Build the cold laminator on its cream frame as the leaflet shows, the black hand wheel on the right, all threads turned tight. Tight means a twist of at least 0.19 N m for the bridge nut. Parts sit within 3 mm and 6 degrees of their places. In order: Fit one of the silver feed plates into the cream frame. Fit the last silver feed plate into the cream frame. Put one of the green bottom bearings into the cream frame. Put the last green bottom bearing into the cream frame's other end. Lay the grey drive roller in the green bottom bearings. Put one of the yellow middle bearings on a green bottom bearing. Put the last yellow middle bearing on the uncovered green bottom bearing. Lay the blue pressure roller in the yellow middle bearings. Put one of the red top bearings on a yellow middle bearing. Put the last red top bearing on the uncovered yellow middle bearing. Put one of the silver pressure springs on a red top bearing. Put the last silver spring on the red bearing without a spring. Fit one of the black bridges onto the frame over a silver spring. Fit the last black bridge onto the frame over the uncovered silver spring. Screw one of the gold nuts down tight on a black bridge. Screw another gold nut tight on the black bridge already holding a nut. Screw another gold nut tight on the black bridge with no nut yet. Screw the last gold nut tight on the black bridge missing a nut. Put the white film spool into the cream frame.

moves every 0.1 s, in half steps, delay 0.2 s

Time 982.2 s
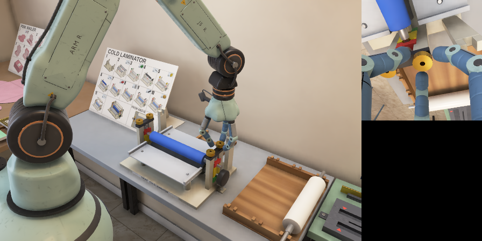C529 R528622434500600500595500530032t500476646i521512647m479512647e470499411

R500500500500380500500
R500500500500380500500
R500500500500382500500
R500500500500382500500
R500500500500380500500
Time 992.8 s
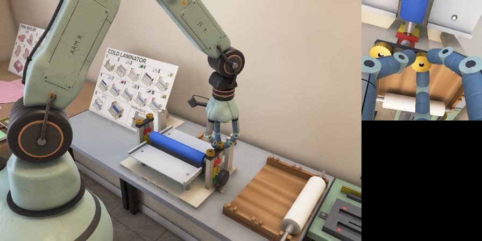C529 R528622434499600500592501539017t500483646i515507646m486510647e470500411

R500500496500618500500
R500498496500616500500
R498498496500618500500i478494489m518485488
R498498496500618500500
R498498496500618500500
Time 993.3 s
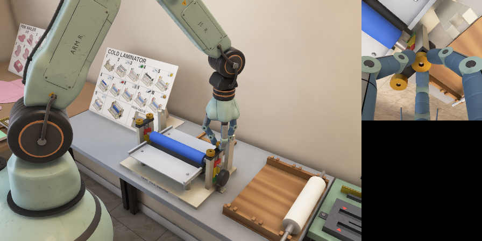C529 R529622434500600500576500435017t500483646i515507646m485509647e470500411

R498500496500618500500
R496500498500620500500
R496498498500618502500
R496498498500616502500
R496500500500618500500
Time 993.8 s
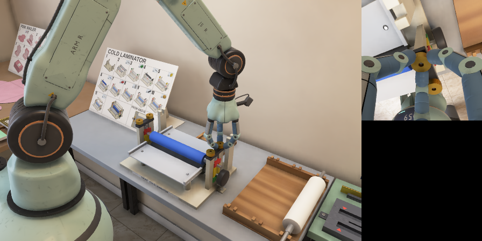C529 R529622434499600500465500406017t500483646i514507646m485509647e470500411

R496500500500610500500
R498498500500568500500
R498498500500524500500i479495488
R498498502500504500500
hold
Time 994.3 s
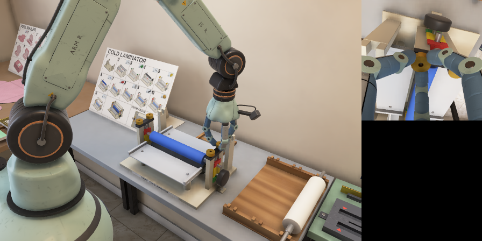C529 R529622434500600500416500446017t500483646i513508646m485509647e470499411

hold
R500500500500500500500
hold
hold
hold
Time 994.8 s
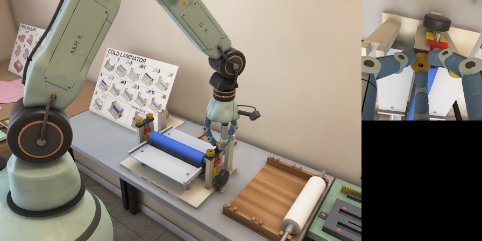C529 R529622434500600500415500447017t500483646i513508646m484508647e471500411

R500500500500500500500
hold
hold
Rt500513494i481493490m521487487
Ri482493490m520488488
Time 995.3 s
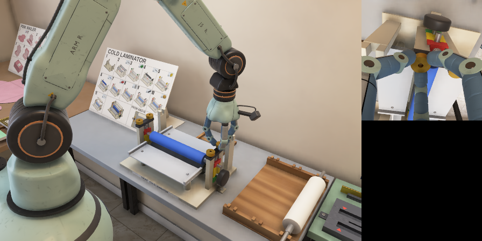C529 R529623434499600500415500447017t500483646i512509646m483508647e471500411

R498500502500496500500t500506497i491497496m510494495
R498498502500488500500t500499500i500501500m500500501
R496498502500458500500t500498500i502501500m498501500
R496500502498416500500t500496500i503502500m496502500
R498500500498392500500t500495500i506503500m495503499
R500500500500384500500t500495500i507503500m497503500
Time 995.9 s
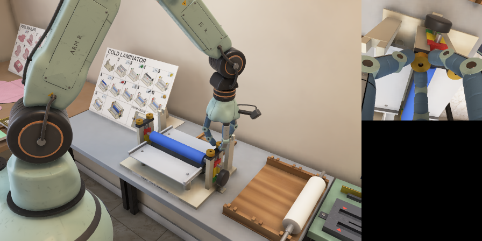C529 R529622434499600500430500428022t500480647i515510647m482509648e470499411

R500500500502384500500t500497500i505501500m499502499
R500500500500384500500i502500500
R500500500500384500500
R500500500500384500500
R500500500500384500500
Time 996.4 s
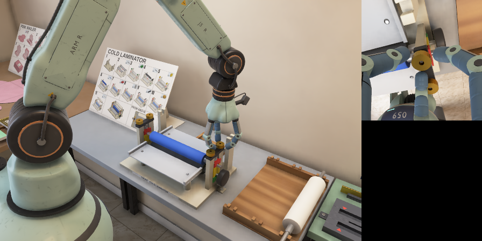C529 R528622434499600500531500405032t500475646i521512647m479512646e470499411

R500500500500384500500
R500500500500382500500
R500500500500382500500
R500500500500382500500
R500500500500382500500
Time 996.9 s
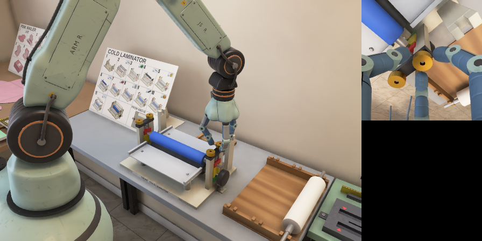C529 R528622434500600500600500496033t500475646i521512647m479512646e470499411

R502500500500384500500
R502500500500384500500
R500500500500386500500
R500500500500382500500
R500500500500384500500
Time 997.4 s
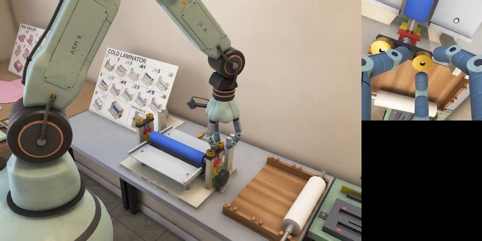C529 R529622434500600500558500582033t500475646i521512647m479512646e470499411

R500500500500384500500
R500500500500384500500
R500500500500384500500
R500500500500384500500
R500500500500384500500
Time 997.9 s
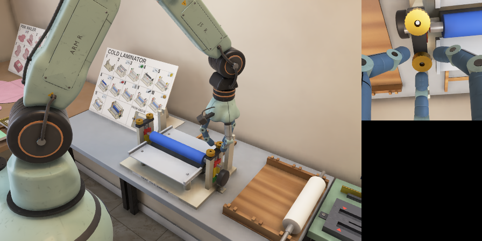C529 R529622434499600500443499583033t500475646i521512647m479512646e471500411

R500500500500384498500
R498500500500384498500
R498500500500414500500
R500500500500462500500
hold
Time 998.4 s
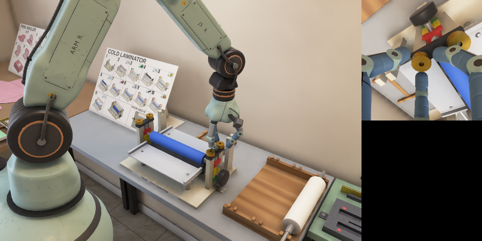C529 R528622434499600500400499501033t500475646i521512646m479512646e470499411

R500500500500500500500
Rt500501500i499499500
R500500500500502500500t500505500i496497500m504498500
R500500500500504500500
R500500500500506500500t500505500i496498500
R500500500500508500500t500505500i496498500m504498500
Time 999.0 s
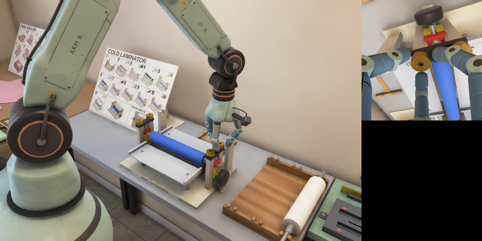C529 R528622434499600500400499493028t500478646i519511647m480511646e470499411

R500500500500508500500t500499500i496498500m504498500
R500500500500506500500t500499500i496498500m501499500
R500500500500506500500t500505498i496498498m504498498
R500500500500508500500t500511496i489494494m511494494
R500500500500536500500t500513495i487493492m514492493
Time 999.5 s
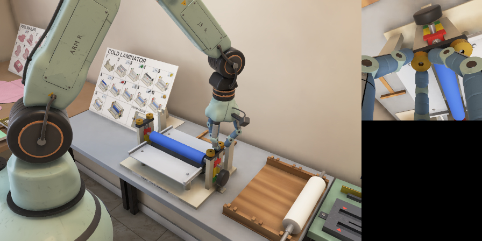C529 R528622434499600500400499499022t500479647i515508647m483510647e470499411

R500500500500582500500m513492493
R500500500500610500500
R500500500500618500500i486493492m513491493
R500498500500618500500t500513494i484492491m514490492
R500498500500618500500t500514493i482491489m516488490
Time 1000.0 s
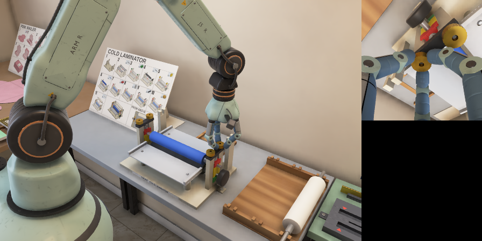C529 R528623434500600500427500568018t500482646i514507646m485510646e470500411

R500500500500618500500i481491489m517488490
R500498500500618500500t500514493
R500498500500620500500
R500498500500620500500
R502498498500620500500
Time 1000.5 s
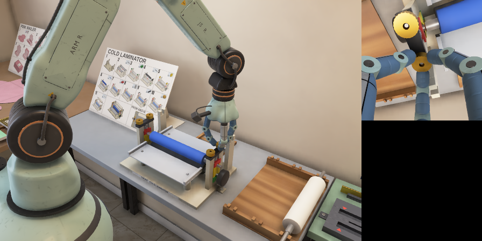C529 R528623434500600499529501596018t500483646i514507646m485510646e470500411

R502498498500618500500i480492488m516487489
R500498498502620500500i480493489m516487490
R500498498502620500500
R500498498500618500500
R500498498500618500500
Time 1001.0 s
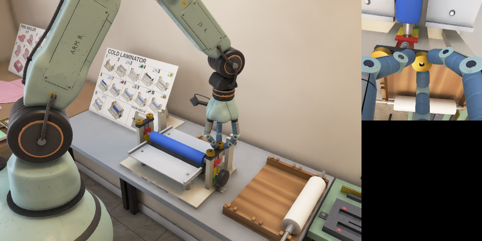C529 R528623434500600500597500526018t500483646i515508646m485510646e470500411

R500498498500604500500
R500498498500580500500
R500498498500566500500
R500498498500564500500i478495489
R498498498500562500500
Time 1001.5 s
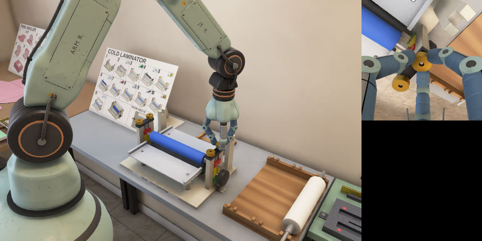C529 R529623434500600500575500433018t500483646i515506646m487511646e470500411

R498498498500562500500i477497488m513485490
R498498498500550500500i478498489m513484490
R498498498500534500500
R498498498500524500500t501514493i477500489m512482490
R500500500500498500500t501514493i476501489
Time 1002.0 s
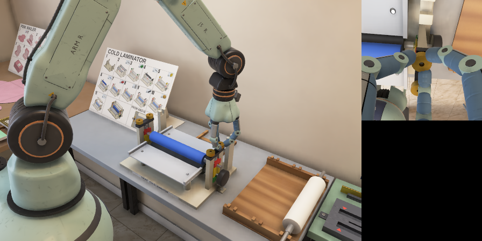C529 R529623434500600500537500407017t500483646i516505646m488512646e470500411

R500500500500488500500
Rt501513494i475502489m511481490
hold
hold
R498500498500506500500
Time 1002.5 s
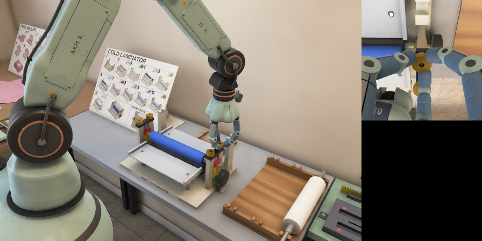C529 R529623434500600500537500407017t500484646i515506646m487512646e471500411

R498502498500514500500t501513494i476502489m511480490
R498504498500520500500
R498504498500524500500
R498504498500526500500t501513494m511479490
R498504498500526502500t501513493m510478489
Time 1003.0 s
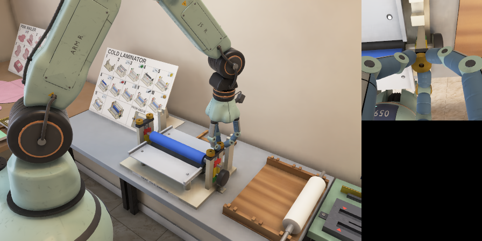C529 R529623434500600500525500403017t500484646i515505646m487512646e471500411

R498504498500522502500t501513493
R498504498500514500500t501513493
R500500500500500500500t501513493m510477489
Rt501513493
Rt501513494
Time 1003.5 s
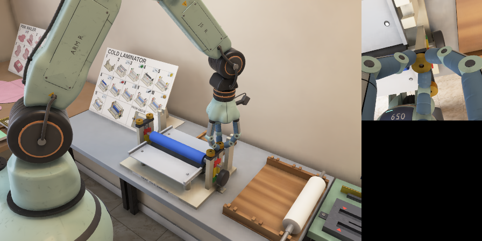C529 R529623434500600500513500401017t500484645i514505646m486512646e471500411

Rt501513494
Rt501513493
Rt501513494i478501490m512479490
Rt501506497i491498496m507492496
R498498500t500499500i500501500m500500501
Rt500498500i502502500m498501500
Rt500496500i503503500m495501500
Rt500491500i508508500m491502500
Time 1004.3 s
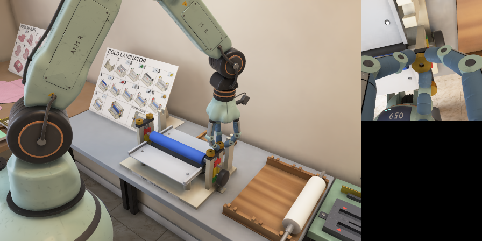C529 R529623434500600500513500401021t500482646i517505646m485514646e471500411

Ri508509500m491502500
Ri505507500m495500500
hold
R500498500t500499501i500501501
R500496500
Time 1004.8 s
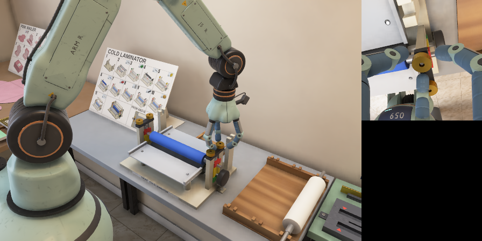C529 R529623434500600500513500401039t500473646i524514646m476515646e471500411

R500494500
R500492500
R500492500
hold
hold
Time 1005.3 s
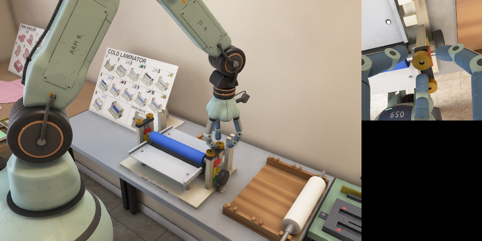C529 R529621434500600500513500401039t500473647i524514647m476514646e470499411

R500498500
R502490498
R506478496500498500500
R517472491500494500500
R531474482500488500500
R548484473500482500500
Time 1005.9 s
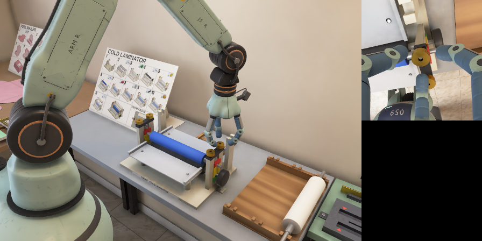C529 R531617433500600500515500401039t500473647i524514647m476514646e469498409

R564496462500476500500
R581510453500470500500
R593520448500466500500
R595530446498464500500
R595536444498464498500
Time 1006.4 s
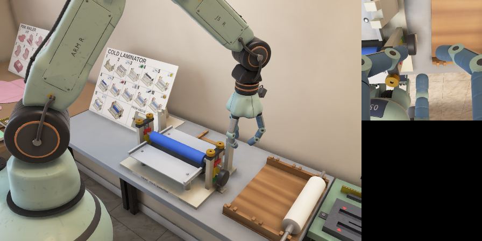C529 R547616424499600501535501406039t500473647i524514647m476514646e480505406

R595540444500464498500
R591542446500466498500
R585544451500468498500
R577542455500472498500
R564538464500476498500
